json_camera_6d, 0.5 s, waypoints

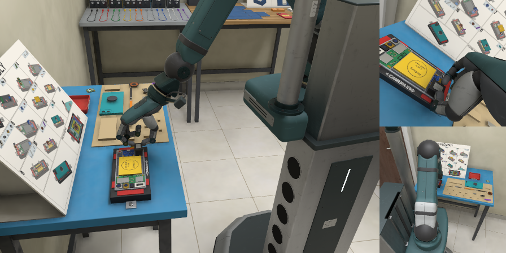R -138 53 861, -1 91 41, -99 5 -13, 8, tips 18 30 107, 18 62 108, 6 43 67. Base. Camera 542, 3 -85 -53
{"arm": {"position": [-0.138, 0.053, 0.861], "rotation": [0.143, 0.407, -0.902, -0.990, 0.049, -0.134], "gripper": 0.008, "thumb": [0.018, 0.030, 0.107], "index": [0.018, 0.062, 0.108], "middle": [0.006, 0.043, 0.067]}, "base": [0.000, 0.000, 0.000]}

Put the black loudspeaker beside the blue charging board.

{"arm": {"position": [-0.138, 0.052, 0.862], "rotation": [0.143, 0.404, -0.904, -0.990, 0.050, -0.135], "gripper": 0.000, "thumb": [0.018, 0.032, 0.105], "index": [0.019, 0.058, 0.107], "middle": [0.006, 0.043, 0.067]}, "base": [-0.007, 0.000, -0.003]}
